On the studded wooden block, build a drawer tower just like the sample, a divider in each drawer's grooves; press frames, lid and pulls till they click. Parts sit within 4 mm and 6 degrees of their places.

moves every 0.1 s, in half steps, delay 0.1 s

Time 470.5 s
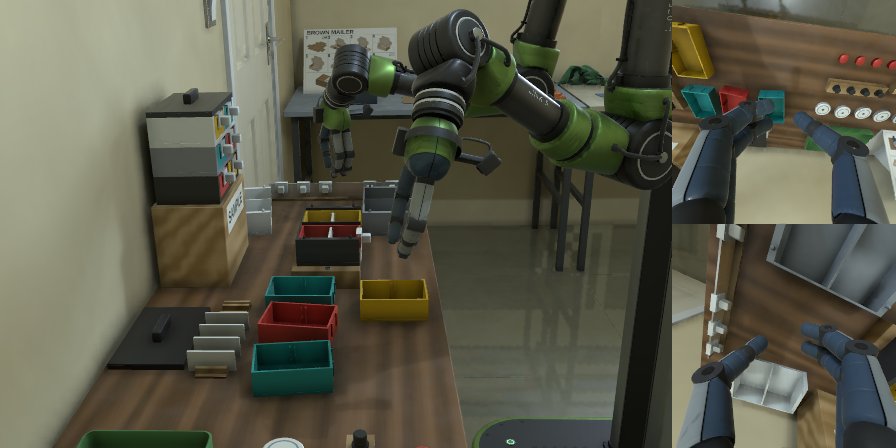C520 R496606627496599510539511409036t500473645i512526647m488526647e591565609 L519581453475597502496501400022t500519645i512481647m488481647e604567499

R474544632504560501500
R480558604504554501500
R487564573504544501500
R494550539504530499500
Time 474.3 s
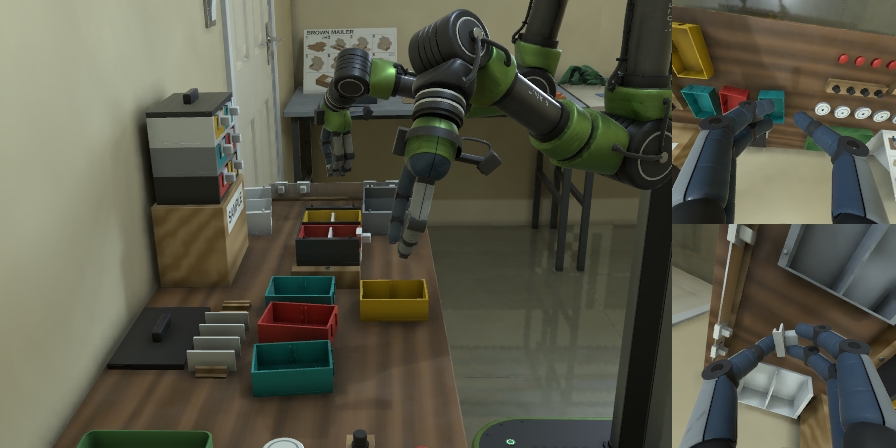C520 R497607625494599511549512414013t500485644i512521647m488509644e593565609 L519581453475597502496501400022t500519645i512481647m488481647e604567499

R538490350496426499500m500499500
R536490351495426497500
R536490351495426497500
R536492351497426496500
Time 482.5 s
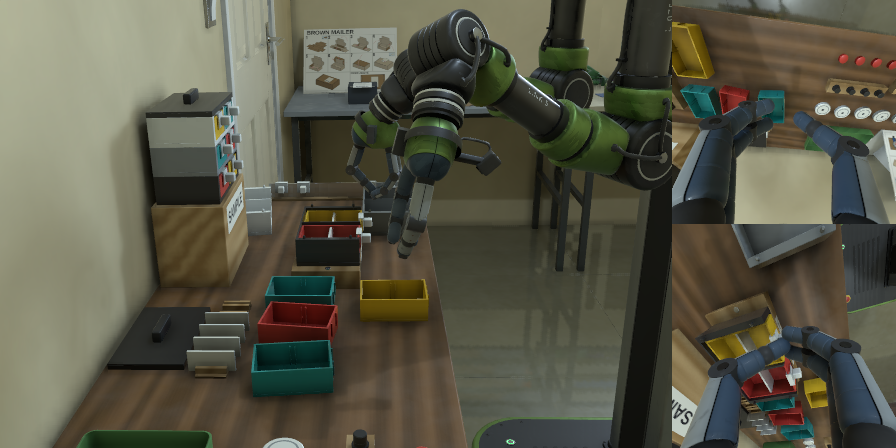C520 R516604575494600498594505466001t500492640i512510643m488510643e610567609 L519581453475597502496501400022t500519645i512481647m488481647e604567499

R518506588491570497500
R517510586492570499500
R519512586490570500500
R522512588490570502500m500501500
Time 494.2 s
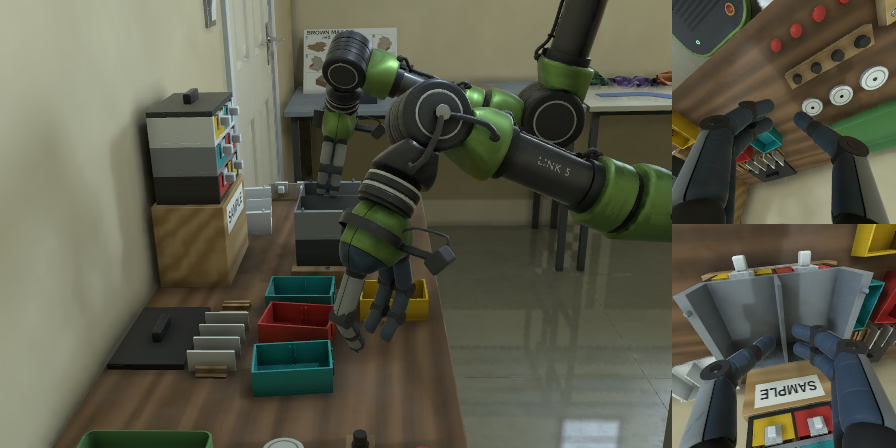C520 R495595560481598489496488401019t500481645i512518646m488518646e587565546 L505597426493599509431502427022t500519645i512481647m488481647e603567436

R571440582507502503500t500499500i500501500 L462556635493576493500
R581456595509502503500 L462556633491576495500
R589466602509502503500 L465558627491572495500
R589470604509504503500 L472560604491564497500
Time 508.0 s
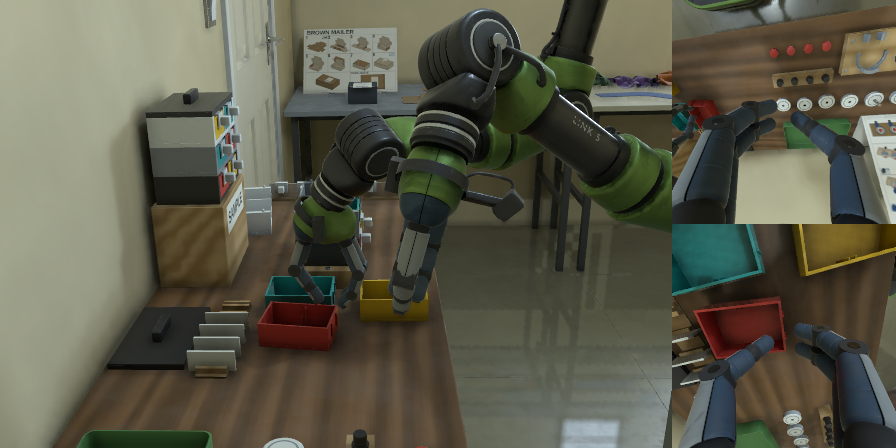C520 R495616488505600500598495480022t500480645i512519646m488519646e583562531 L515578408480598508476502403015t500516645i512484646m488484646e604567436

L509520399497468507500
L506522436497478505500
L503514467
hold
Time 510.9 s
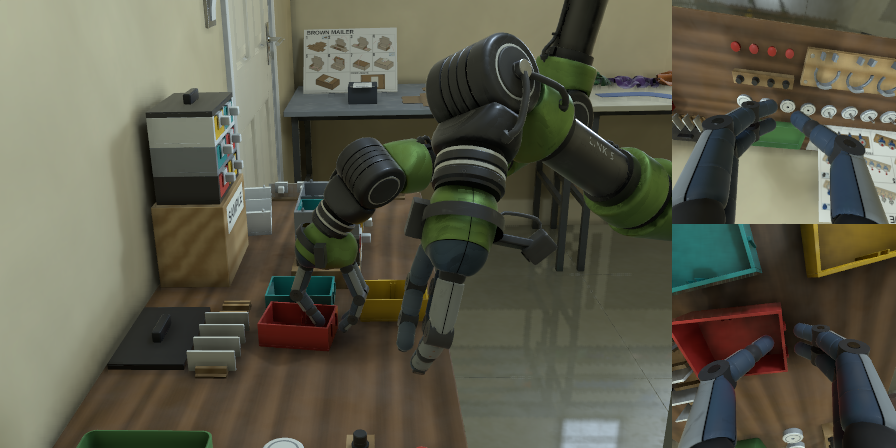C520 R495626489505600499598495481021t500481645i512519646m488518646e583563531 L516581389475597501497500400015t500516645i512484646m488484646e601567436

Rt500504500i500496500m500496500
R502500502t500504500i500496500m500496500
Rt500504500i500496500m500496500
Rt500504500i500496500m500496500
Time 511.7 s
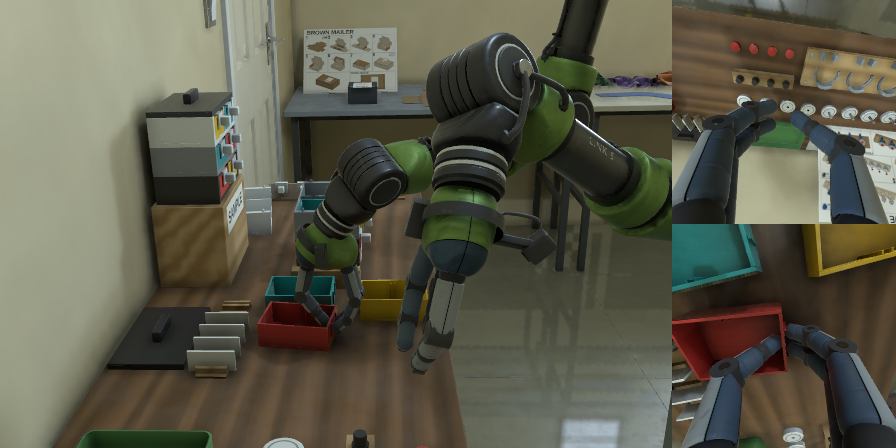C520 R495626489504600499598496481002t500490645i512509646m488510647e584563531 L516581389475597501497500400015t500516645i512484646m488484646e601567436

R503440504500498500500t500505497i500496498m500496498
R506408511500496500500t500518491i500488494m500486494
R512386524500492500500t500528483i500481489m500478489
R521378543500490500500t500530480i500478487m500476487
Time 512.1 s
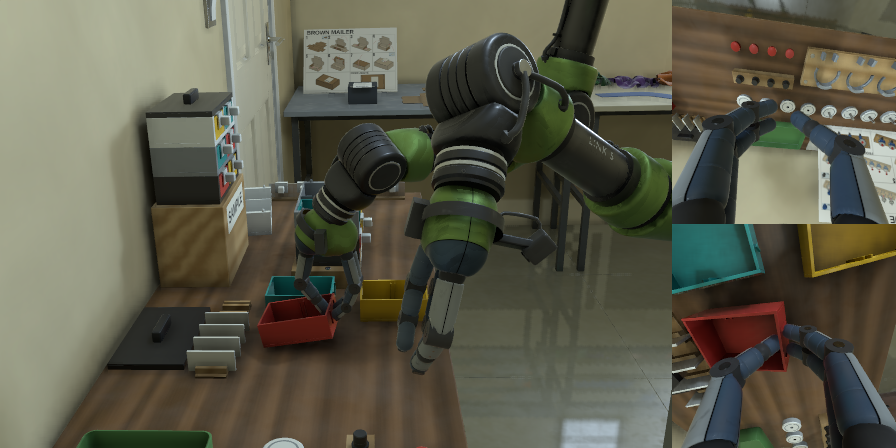C520 R495619489504600499598496482000t500491645i512507646m488508646e584563532 L516581389475597501497501400015t500516645i512484646m488484646e601567436

R530380562500490498500i500477487
R537388579500490498500t500527482
R540396591502490498500t500527483
R543404597502488500500
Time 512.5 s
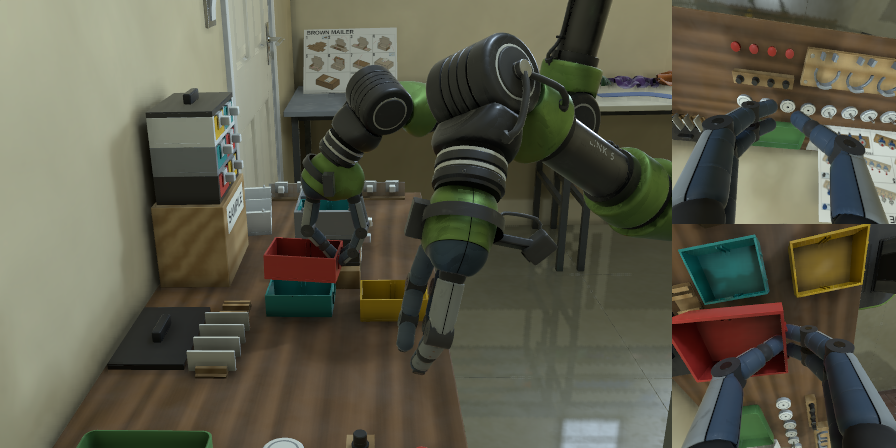C520 R499601497504600499599496487000t500493643i512507646m488507646e588564535 L516581389475597501497501400015t500516645i512484646m488484646e601567436

R545414596502490500500
R542438589500490500500
R534464574500492500500
R524484549
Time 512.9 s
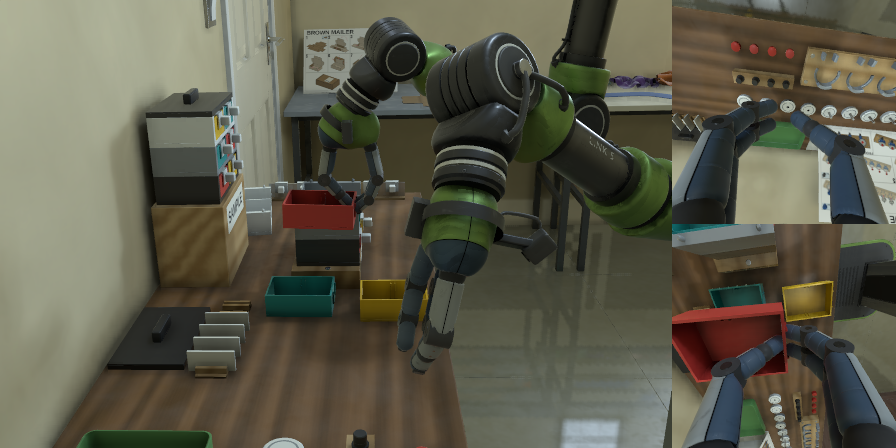C520 R505587512504600499600496492000t500493643i512507646m488507646e594566540 L516581389475597501497501400015t500516645i512484646m488484646e601567436

R512494526 L500498502
hold
hold
R502498502502500500500
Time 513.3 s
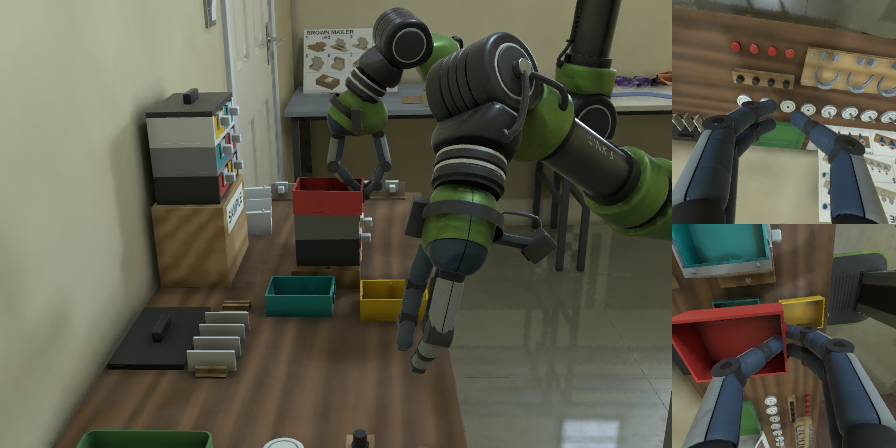C520 R508585518504600499600496495000t500493643i512507646m488507646e597566542 L516581390475597501497500400015t500516645i512484646m488484646e601567435

hold
Rt500526484i500476486
hold
B500492500
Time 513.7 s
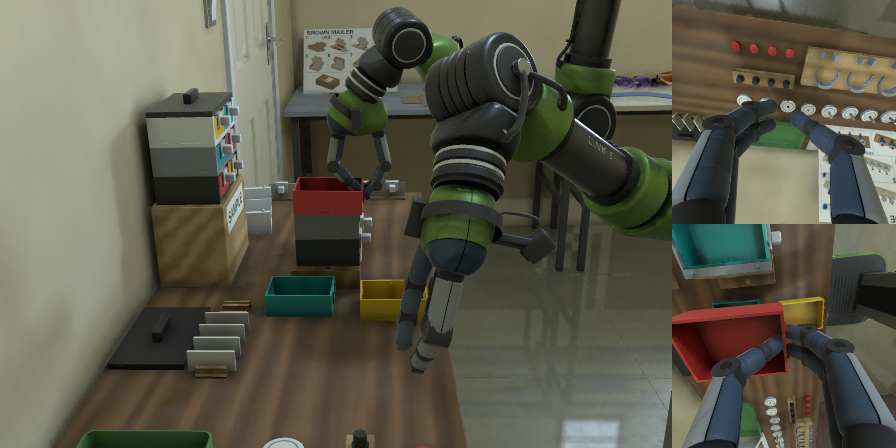C520 R508585518504600500600496495000t500493643i512507646m488507646e597566542 L516581390475597501497500400015t500516645i512484646m488484646e601567435

B500479500
B500465500
B501454499
B501445498
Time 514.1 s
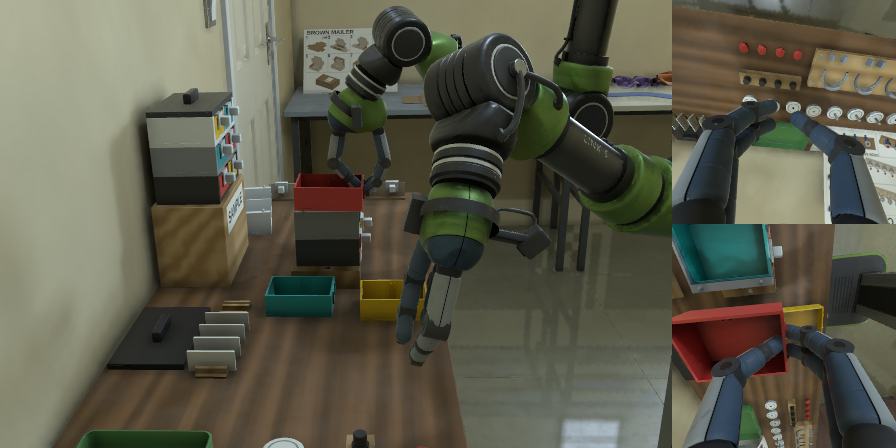C520 R508585525504600501600496495000t500493643i512507646m488507646e597566550 L516582396475597502497501400015t500516645i512484646m488484646e602567444

R501500504498500500500 B501440499
B501440499
B501445499
B500453499
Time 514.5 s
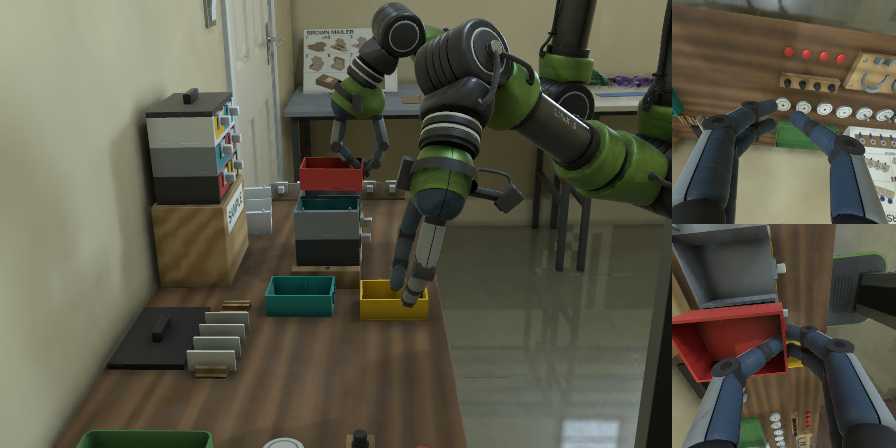C520 R509585552504600499600496494000t500493643i512507646m488507646e598566575 L517581424475597501496500400015t500516645i512484646m488484646e602567469

B500464499
B500478499
B500491500
hold
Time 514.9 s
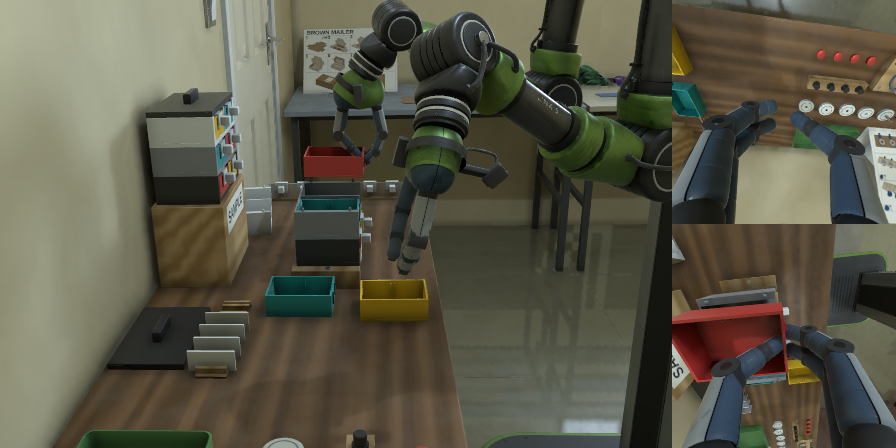C520 R510585569504600499600496494000t500493643i512507646m488507646e599566591 L517580441475597501496500400015t500516645i512484646m488484646e603567485

hold
hold
hold
hold
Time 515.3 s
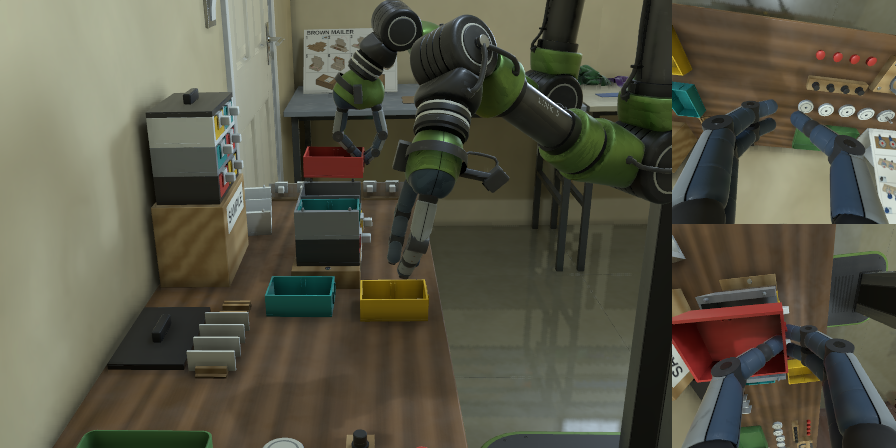C520 R510585568504600500600496494000t500493643i512507646m488507646e599566592 L517581439475597502496501400015t500516645i512484646m488484646e603567485

Ri500475485m500476486
hold
hold
hold
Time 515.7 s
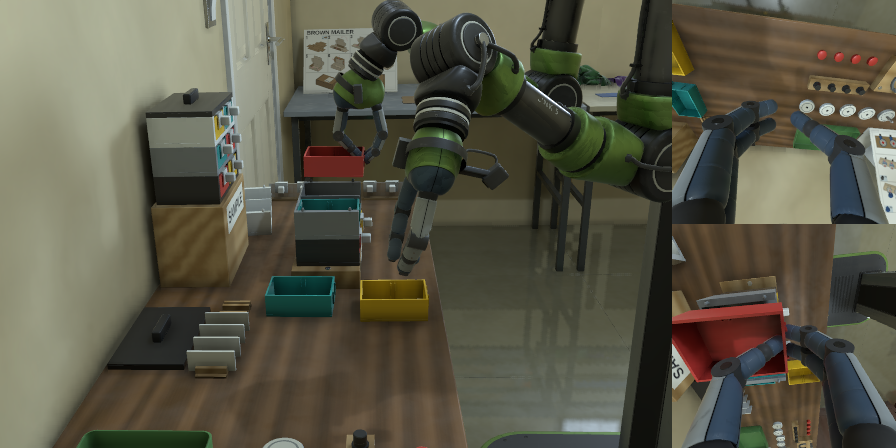C520 R510585569504600499600496494000t500493643i512507646m488507646e599566592 L517581440475597501496500400015t500516645i512484646m488484646e603567485

hold
hold
R502502502
R502522502
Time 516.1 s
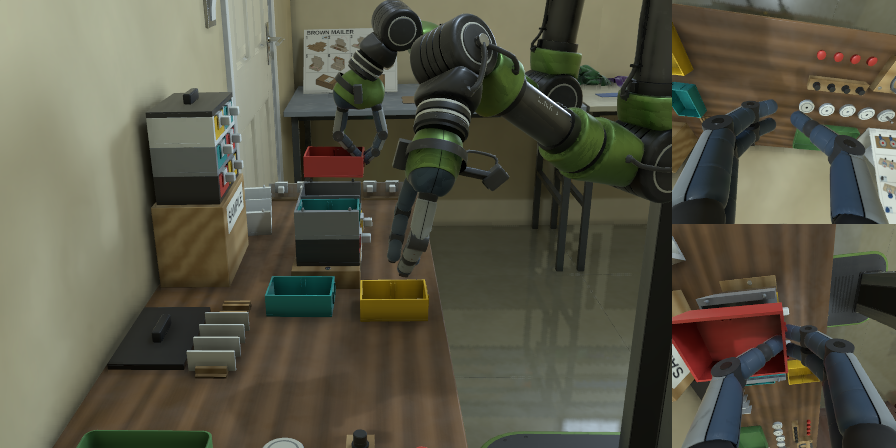C520 R510585568504600500600496494000t500493643i512507646m488507646e599566592 L517581440475597501496500400015t500516645i512484646m488484646e603567485

R505542503
R505540503
Rt500525485
R504510501
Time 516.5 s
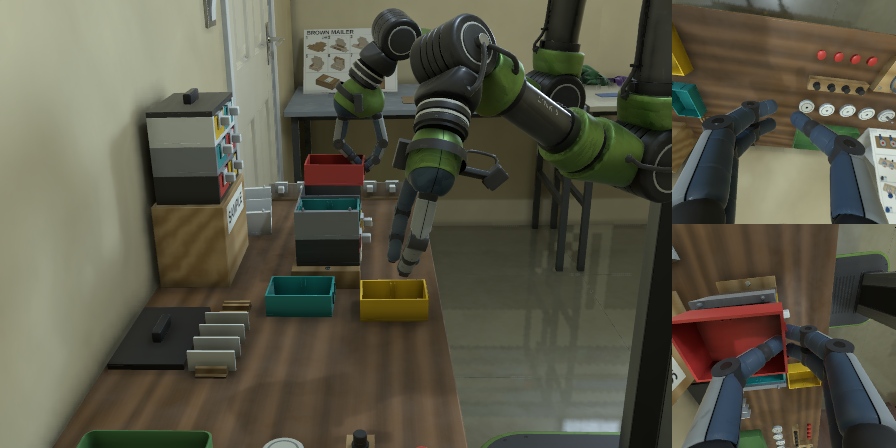C520 R510590569504600500600496494000t500493643i512507646m488507646e601566593 L517581440475597501496500400015t500516645i512484646m488484646e603567485

hold
R502500500
hold
hold
R496498501492498499500
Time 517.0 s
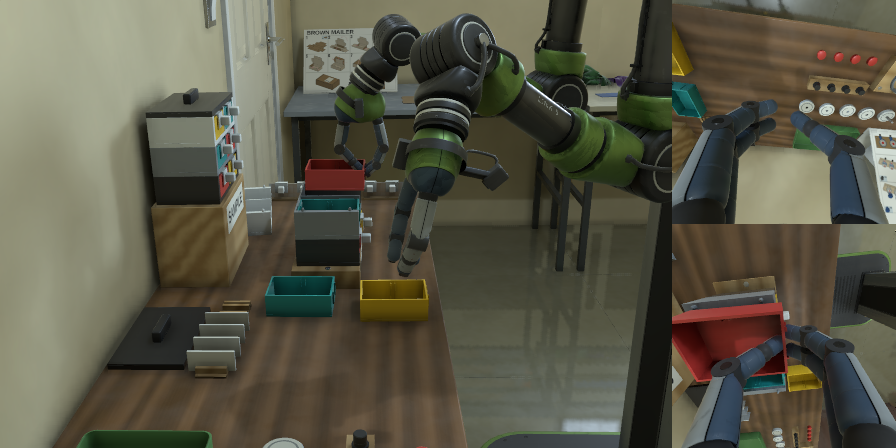C520 R511591569504600500600496494000t500493644i512507646m488507646e602567593 L517581440475597501496500400015t500516645i512484646m488484646e603567485

R494500501484496500500
R494506501484496500500
R498512502
R501512504
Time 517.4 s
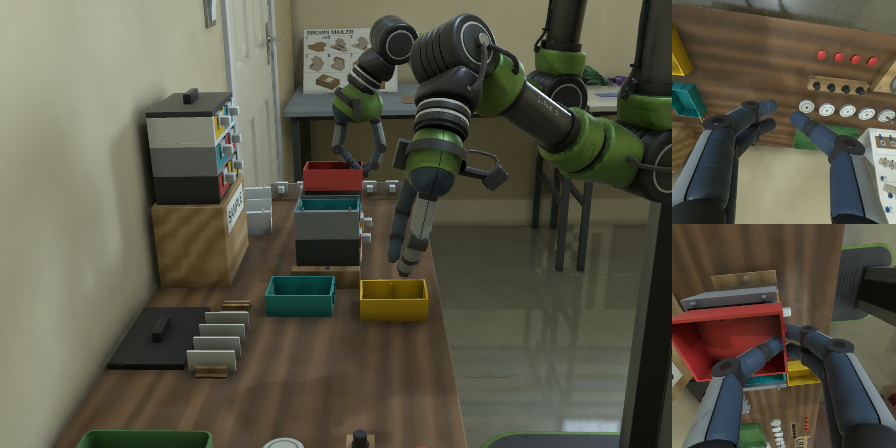C520 R510592568505600493600495496000t500493644i512507646m488507646e602567593 L517581440475597501496500400015t500516645i512484646m488484646e603567485

R501508506500500500500
R502506502508500499500
R501506496516500500500
R501508494516500500500
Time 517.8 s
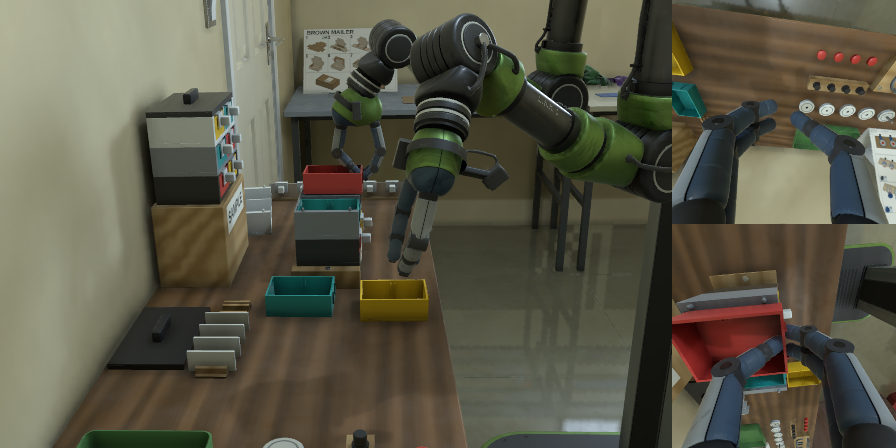C520 R509593569505600494600495496000t500493644i512507646m488507646e603567593 L517581440475597501496500400015t500516645i512484646m488484646e603567485

R501508494
hold
hold
hold
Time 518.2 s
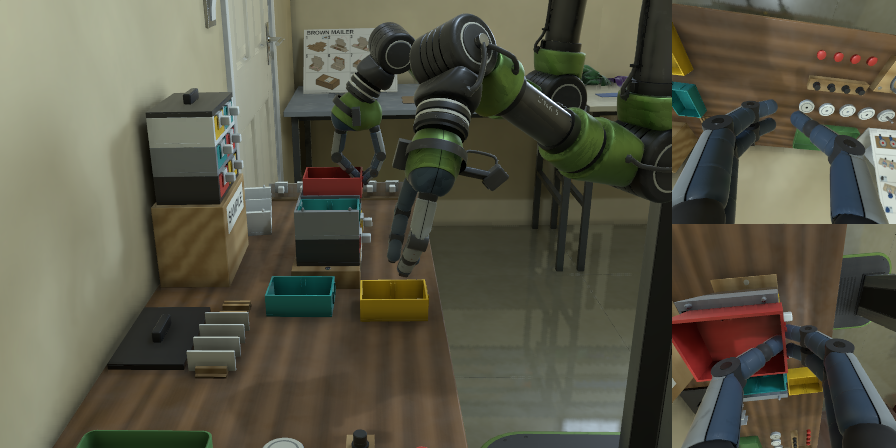C520 R509595568505600500600495496000t500493644i512507646m488507646e602566593 L517581440475597501496500400015t500516645i512484646m488484646e603567485

hold
R502514502
R502528502
R502538502i500474484
R502540502
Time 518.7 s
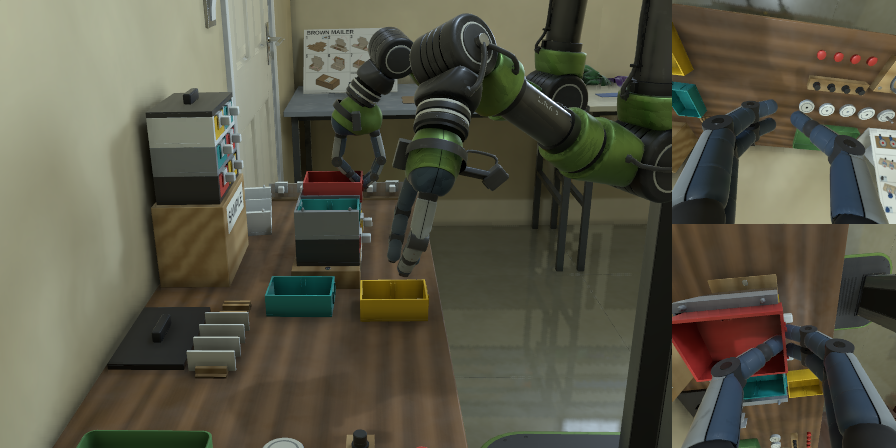C520 R509597568505600500600495496000t500493644i512507646m488507646e602567593 L517581440475597501496500400015t500516645i512484646m488484646e603567485

R502536502
R500528500
R496518501
R492508501
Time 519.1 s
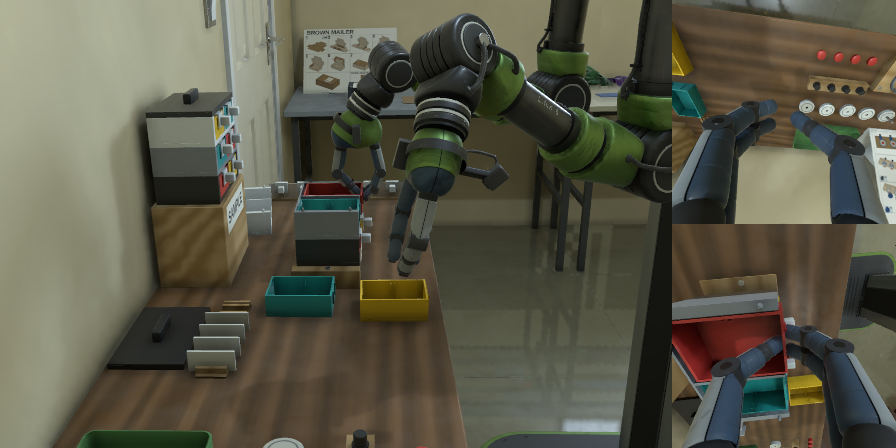C520 R509603568505600500600495496000t500493644i512507646m488507646e604567593 L517581440475597501496500400015t500516645i512484646m488484646e603567485

R492502501
hold
hold
hold
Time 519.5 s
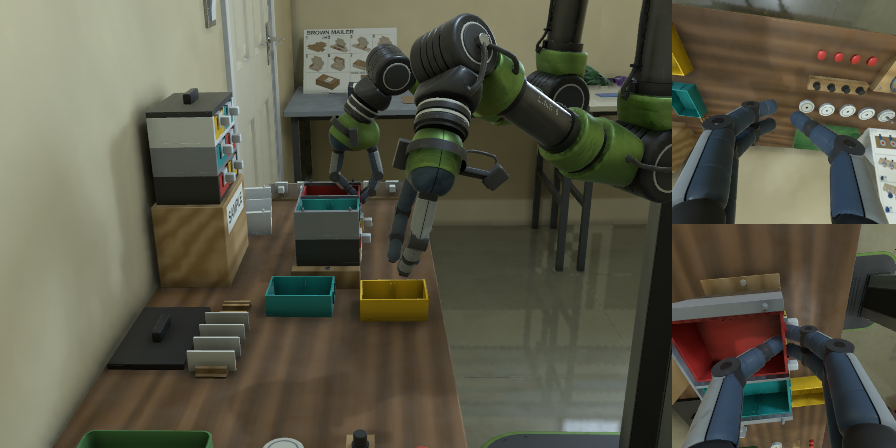C520 R508604568505600500600495496000t500493644i512507646m488507646e603567593 L517581440475597501496500400015t500516645i512484646m488484646e603567485

Rt500513494i500486493m500487494 L481508519
R500496500t500501500i500499500m500499500 L457520539502500498500
Rt500499500i500501500m500501500 L433532561501502496500
Rt500498500i500502500m500502500 L417540576501502496500
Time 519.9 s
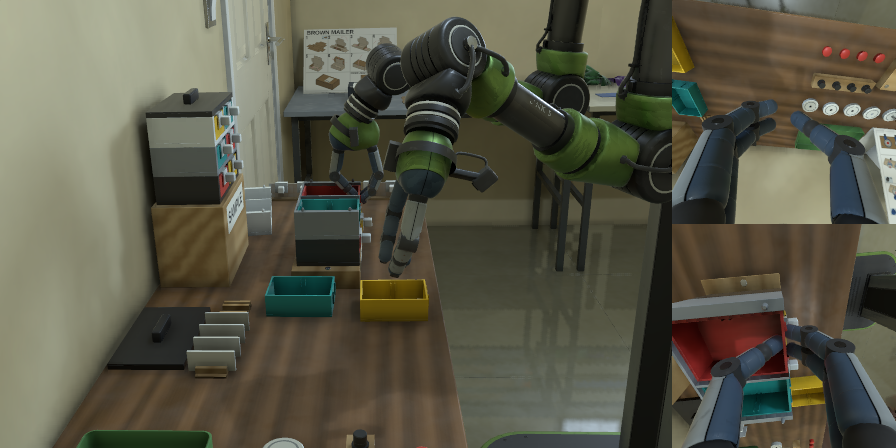C520 R508603568505600500600495496000t500492644i512508646m488509646e603567593 L514583443475597502496501400015t500516645i512484646m488484646e602567485

R500498502t500497499i500503499m500503499 L406544585503502495500
Rt500491500i500508499m500507499 L403546592503500495500
R502492502t500484501i500518499m500517499 L401546592503500493500
R502482502i500516500m500516500 L401546592
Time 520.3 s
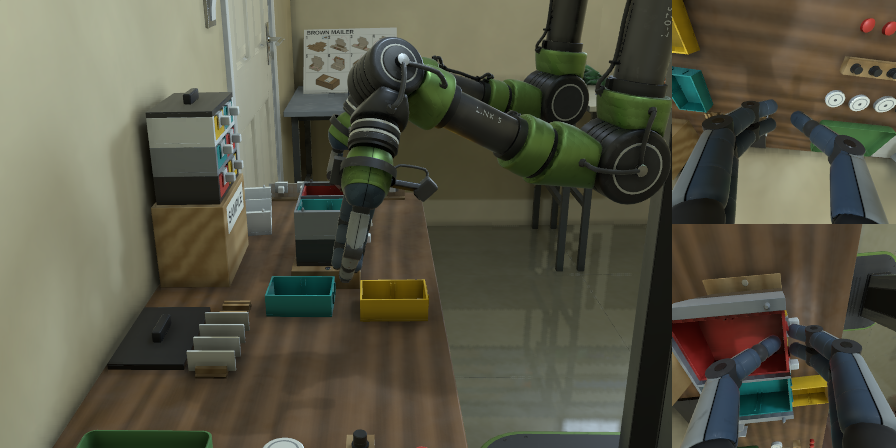C520 R508603568505600500600495496011t500486644i512514646m488514646e603567593 L499590456479598503495502400015t500516645i512484646m488484646e593566483

R502456500t500491501i500510501m500510501 L401546592503502495500
R503428506500504500500t500496501i500502501m500503501 L401548594503502495500
R511408529498520500500 L401546594503502495500
R519406560494542501500i500499500m500499500 L401546592503502495500
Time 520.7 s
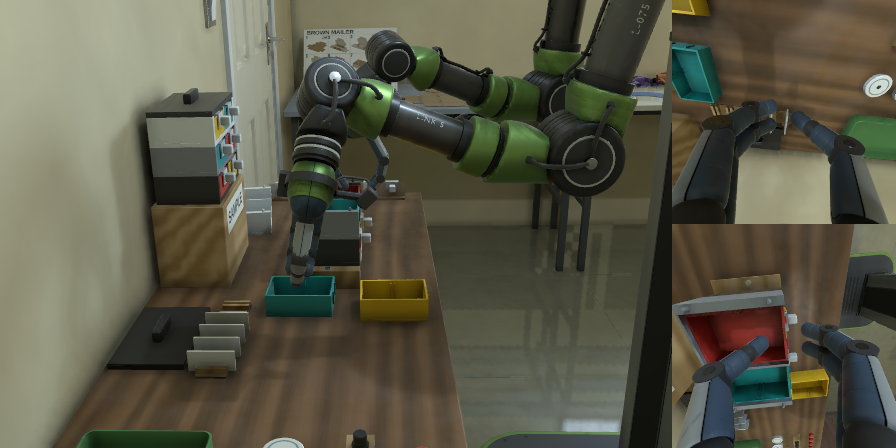C520 R508596569505600500600495495036t500474645i512527647m488527646e601566593 L483598471482598504495503400015t500516645i512484646m488484646e580564485

R529424597490560504500t500499500 L401546592503502495500
R537448624491572505500 L401548592503502495500
R542468641491576505500 L405554590503502495500
R543478647491578507500 L414562582503502495500
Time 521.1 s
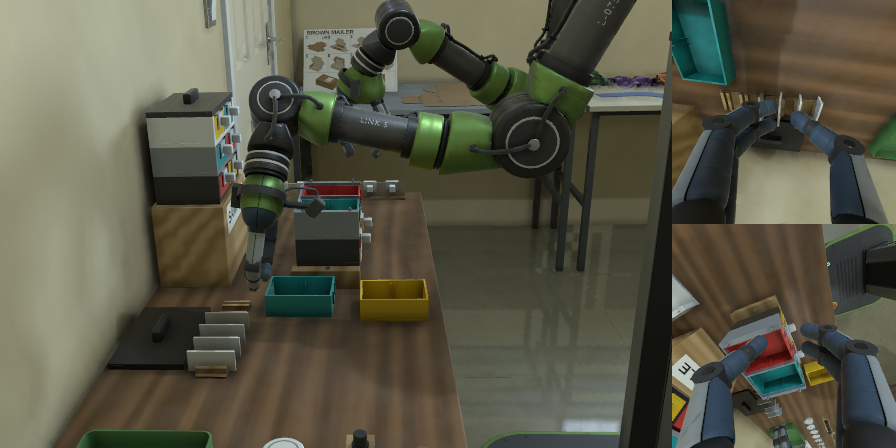C520 R512585583502600494593496464036t500473646i512526646m488526646e603567594 L467606485485599506494505400015t500516645i512484646m488484646e564558489

R545482649491580507500 L433568563503500495500
R545484649493580509500 L454568544
R545484649495580509500 L475550524
R545484649496580511500
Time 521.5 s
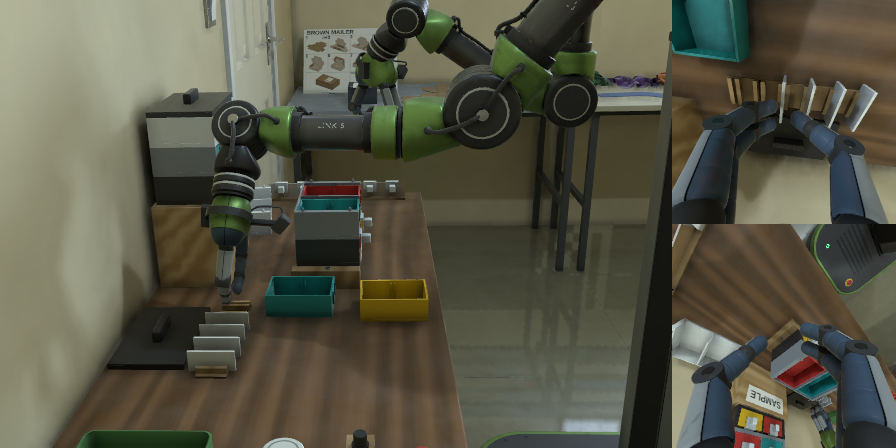C520 R518582606493599489570497429036t500473646i512526646m488526646e609567595 L456617495488599507494507400015t500516645i512484646m488484646e549549494

R546484651498580510500
R545482649498580512500 L500502500500502500500
R545484649500578512500
R544488643502576512500
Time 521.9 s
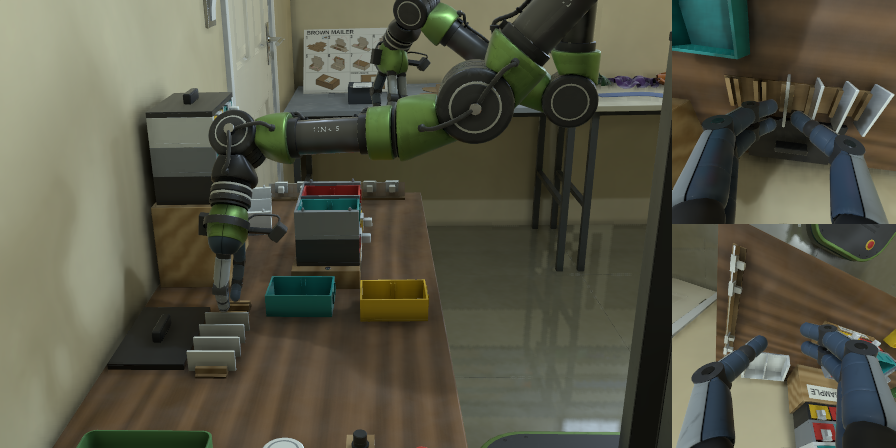C520 R525579630483598491534497406036t500473646i512526646m488526646e611567595 L455619496488599507494507400015t500516645i512484646m488484646e547547495

R537502624504570510500 L502498500
R531516598503558508500
R520520562503540506500
hold
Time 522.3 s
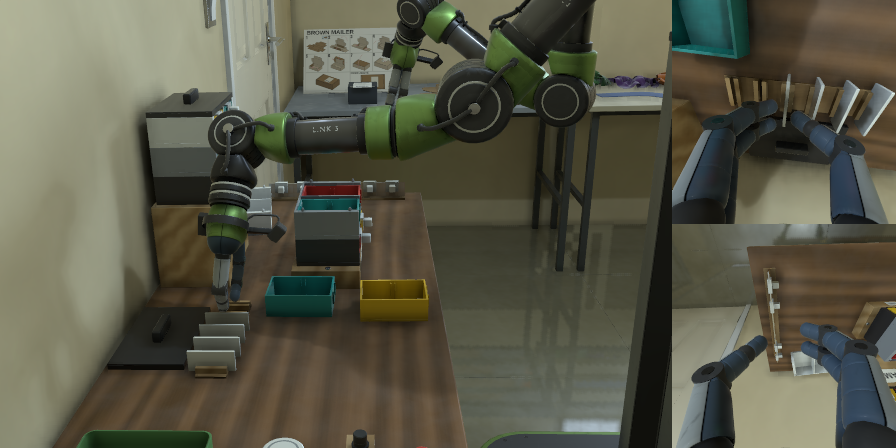C520 R530580649476597499498498400036t500473646i512526646m488526646e610567596 L455619496488599507493507400015t500516645i512484646m488484646e547547495

R506506511
hold
hold
hold
hold
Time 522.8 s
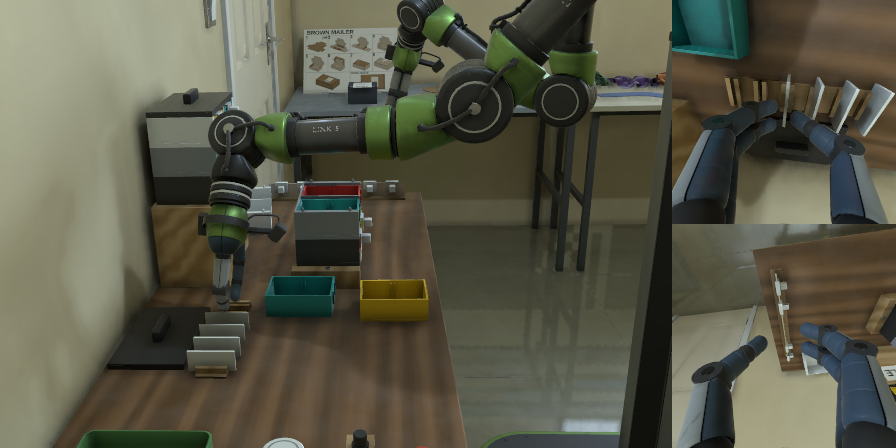C520 R531581652475597501492499400036t500473646i512526646m488526646e610567595 L455619496488599507493507400015t500516645i512484646m488484646e547547495

hold
L502498498
hold
L501498496
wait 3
L500510500
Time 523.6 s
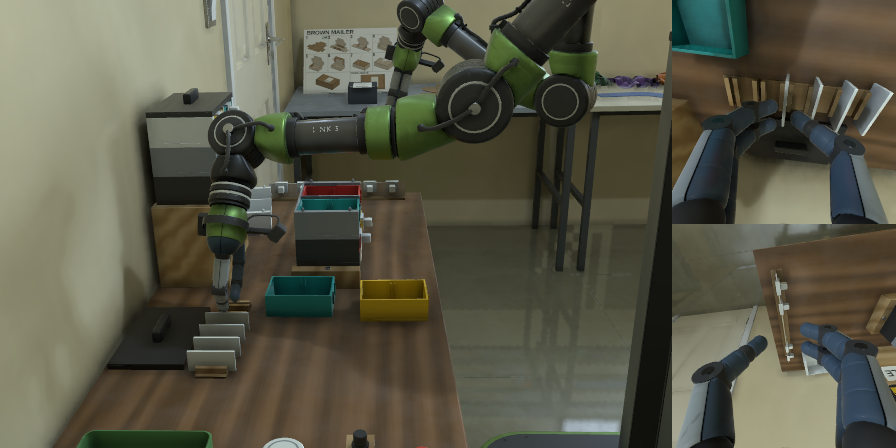C520 R531581651475597501492499400036t500473646i512526646m488526646e610567595 L455619496488599507493507400015t500516645i512484646m488484646e547547495

L500522500
L500532500
L502534500
L504526499
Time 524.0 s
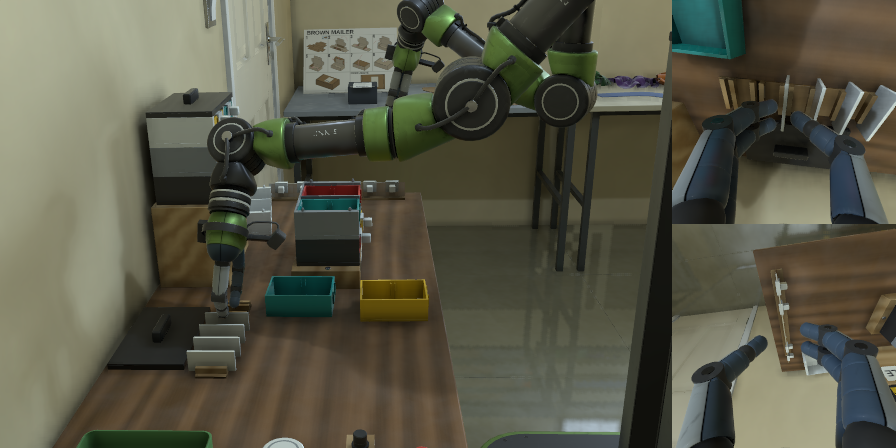C520 R531581651475597501492499400036t500473646i512526646m488526646e610567595 L454623496488599507493507400015t500516645i512484646m488484646e545546495

hold
L502504500
hold
hold
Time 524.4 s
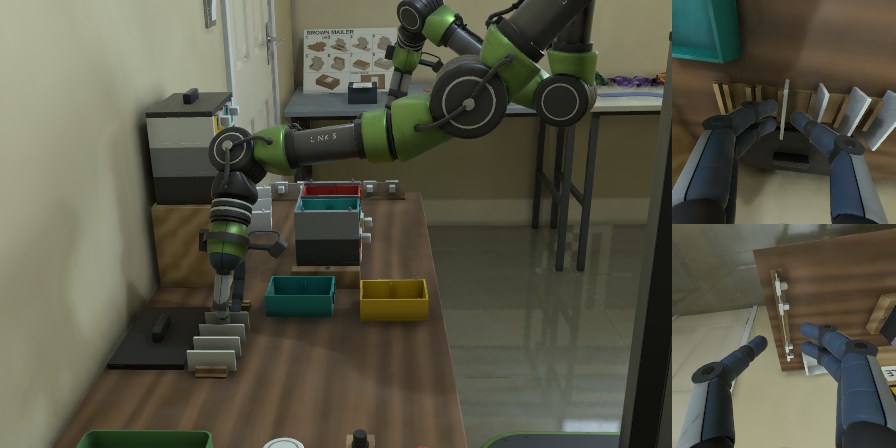C520 R531581651475597501492499400036t500473646i512526646m488526646e610567595 L455625496488599507493507400015t500516645i512484646m488484646e545546495

hold
L502500500t500496500i500504500m500505500
L502502500
Lt500496500i500504500
Lt500496500i500504500m500505500
Lt500496500i500504500m500505500
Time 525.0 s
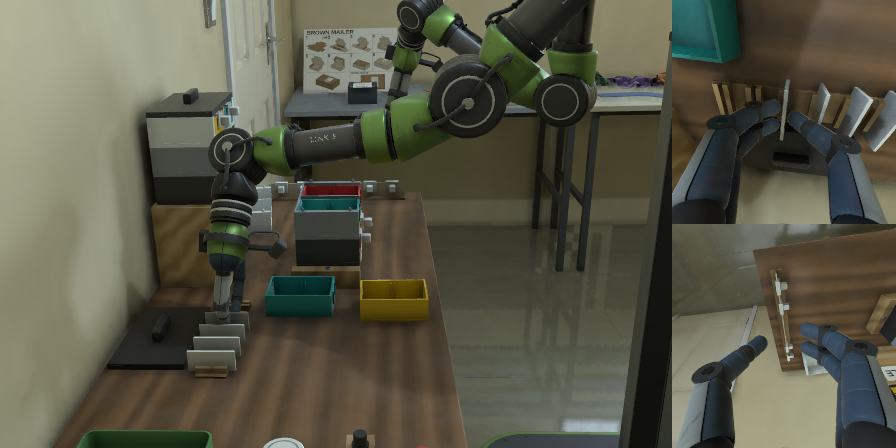C520 R531581651475597501492499400036t500473646i512526646m488526646e610567595 L455626496488599507493507400007t500512645i512488646m488488646e544546495

Lt500496500i500504500m500505500
Lt500501500i500504500m500502500
L502494500t500495498i500504499m500505498
L504470499502504500500t500483491i500512494m500514493
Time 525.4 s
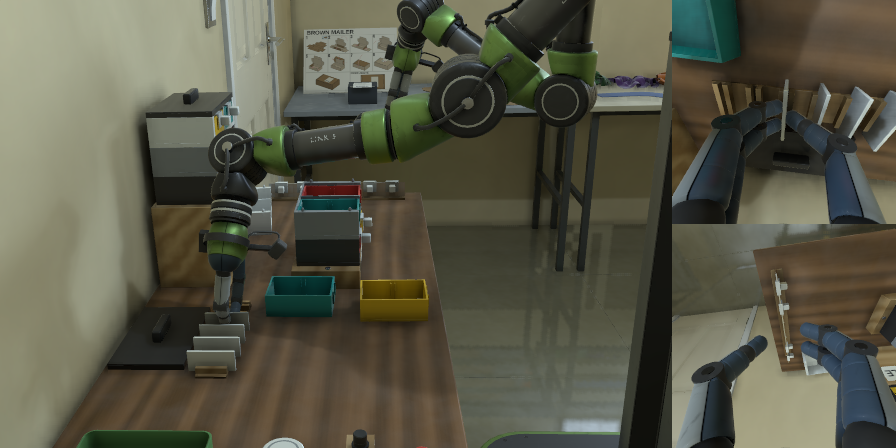C520 R531581651475597501492499400036t500473646i512526646m488526646e610567595 L455626496488599507493507400002t500511646i512491647m488492647e544546495

L504440501502512500500t500472483i500520489m500522488
L509410509502530500500t500470480i500523487m500524486
L519394521500548500500t500472481
L532390539502562500500t500473482
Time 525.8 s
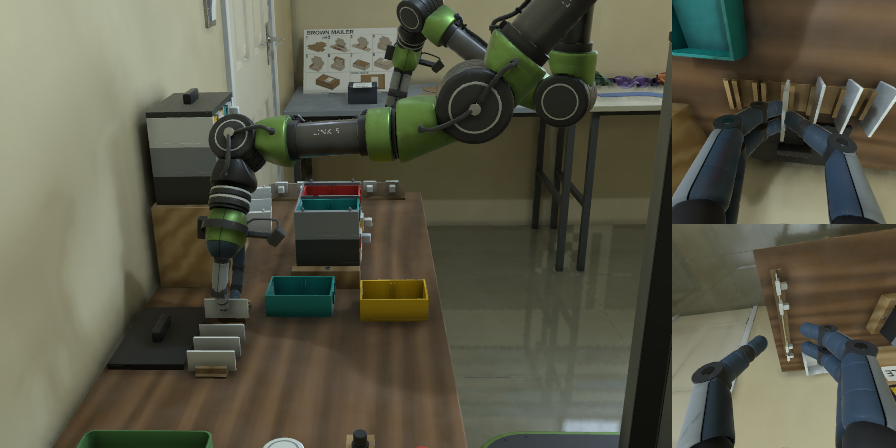C520 R530581651475597501492499400036t500473646i512526646m488526646e610567595 L455619497489599509488507401000t500507644i512493646m488493646e548548495

L545396556502570500500
L558410572502574500500t500473483
L565422581502574500500
L570432588502574500500
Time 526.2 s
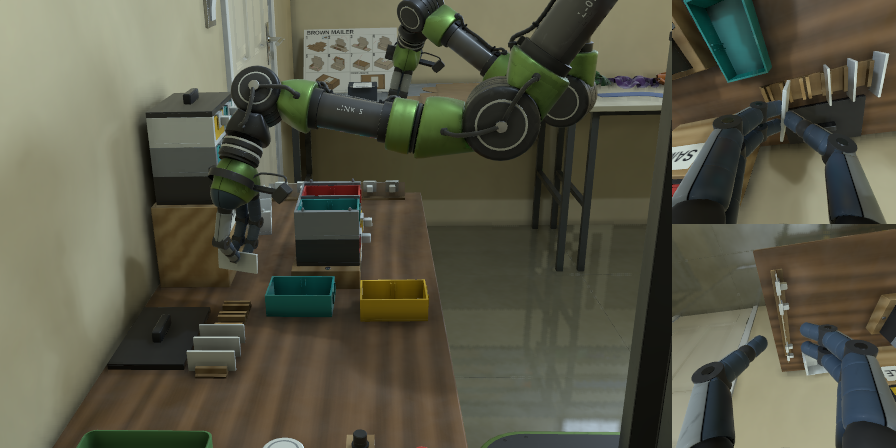C520 R531581651475597501492499400036t500473646i512526646m488526646e610567595 L461602504493599513454508412000t500507643i512493646m488493646e557554495

L573442594502574500500
L576452598502574498500
L578462599502574498500
L578472601502574498500
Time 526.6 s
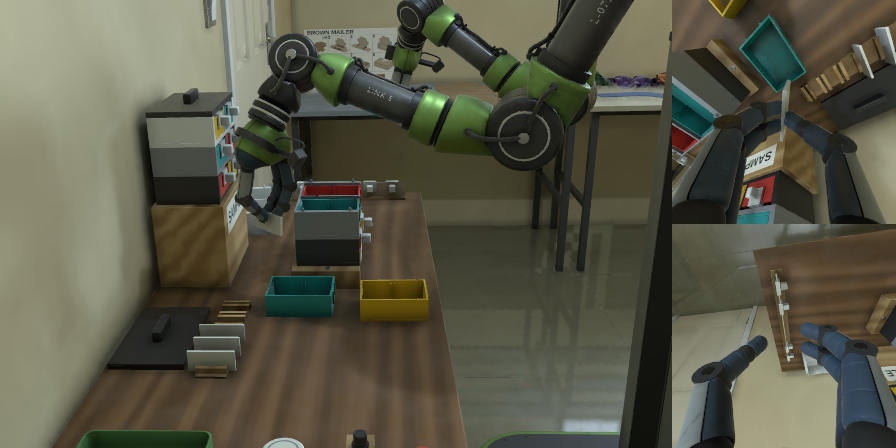C520 R531581652475597501492499400036t500473646i512526646m488526646e610567595 L472593519499599515423509437000t500507643i512493646m488493646e566558497

L579482603502574498500
L579488603502572498500
L578498599502570498500
L566512585502564498500
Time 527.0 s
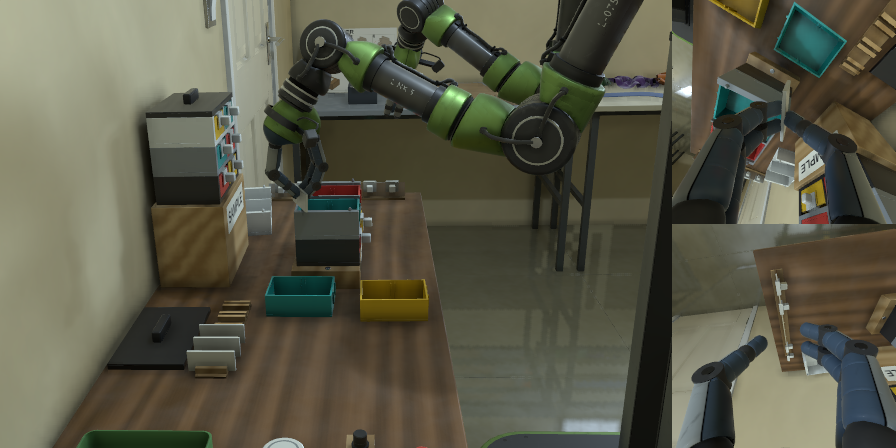C520 R531581652475597501492499400036t500473646i512526646m488526646e610567595 L484589535506599514404510472000t500507643i512493646m488493646e572561499

L553526567502554498500
L535524541502536500500
L518516522502520500500
hold
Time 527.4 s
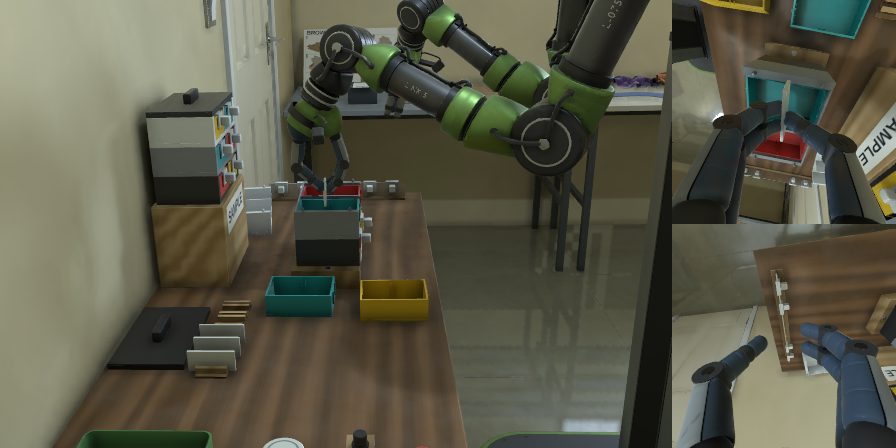C520 R531581652475597501492499400036t500473646i512526646m488526646e610567595 L493592547511599511401511503000t500507643i512493646m488493646e576562500

hold
hold
Lt500474484i500523486m500525486
L502498500498500500500
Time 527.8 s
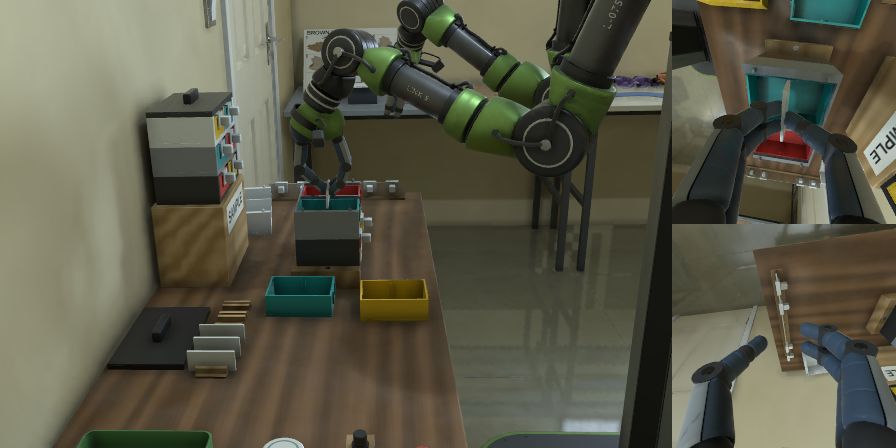C520 R531581652475597501492499400036t500473646i512526646m488526646e610567596 L494593548512599512401511507000t500507643i512493646m488493646e577562500

L503500504490502498500
L504502510479504493500
L502506510
L501508508487504496500
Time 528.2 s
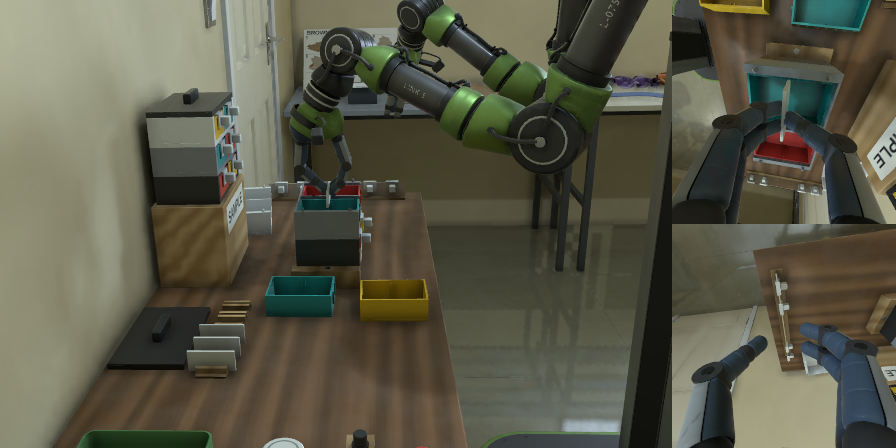C520 R531581651475597501492499400036t500473646i512526646m488526646e610567595 L494593549514599505401513507000t500507643i512493645m488493646e576561502

L503508504
L503506504500502500500
L504504497510500500500
L501506494520500499500
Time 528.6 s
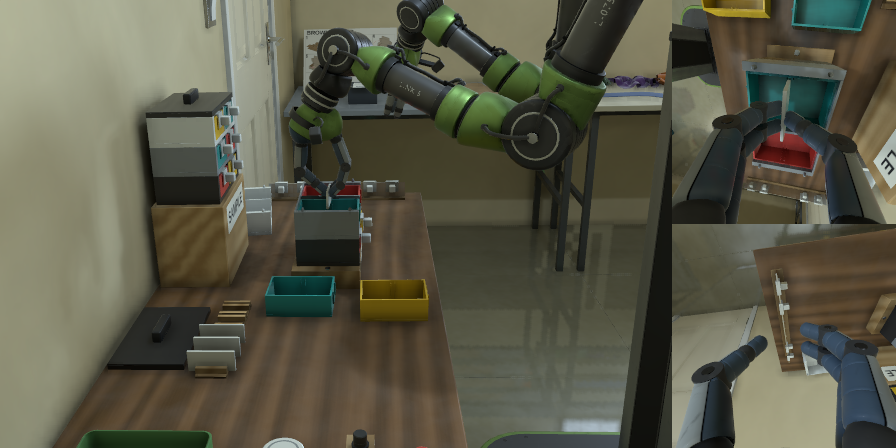C520 R531581652475597501492499400036t500473646i512526646m488526646e610567595 L494595550515599502401515508000t500507643i512493645m488493646e574560504

L501506492520500499500
L501506492
L499504494
L497502496
